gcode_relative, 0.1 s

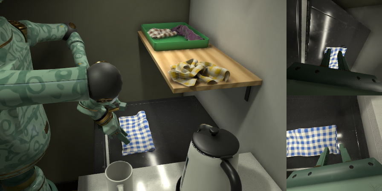R 428 -25 80, 55 3 -84, 6 -100 0, 34. L 427 250 66, 63 0 -78, 78 0 63, 22. Base. Camera 348 -768 679, 18 86 -48, 98 -21 -1

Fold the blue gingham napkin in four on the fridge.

T2 G91 G1 X0.0 Y0.0 Z0.0 A0.0 B0.0 C0.0 S22.8
